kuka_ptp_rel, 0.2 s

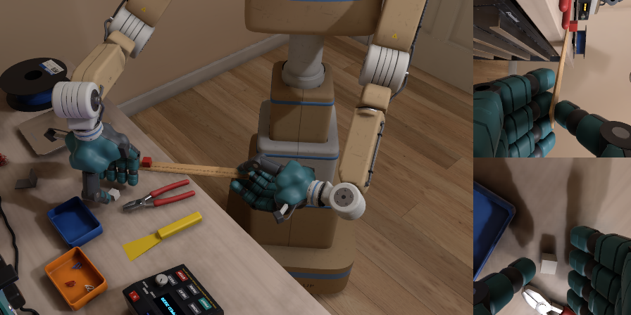R joints 16 37 85 -142 104 12, 458 -461 822, -7 1 -100, -98 17 7, 39, tips 0 -34 180, 43 31 183, 14 31 183, -14 31 183, -43 31 183. L joints 28 -9 35 69 -94 60, 361 -140 785, -43 -88 -19, -8 -17 98, 0, tips 0 15 179, 43 -7 183, 14 -7 183, -14 -7 183, -43 -7 183. Torso joints 575. Camera 1143 -78 1613, -71 -8 -70, -10 100 -1

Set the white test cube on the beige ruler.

R: PTP_REL {A1 -0.25, A2 -0.63, A3 -0.97, A4 -0.76, A5 -1.06, A6 -0.63}
R: GRIP(39.4)
L: PTP_REL {A1 -0.05, A2 -0.01, A3 0.08, A4 -0.03, A5 -0.02, A6 0.02}
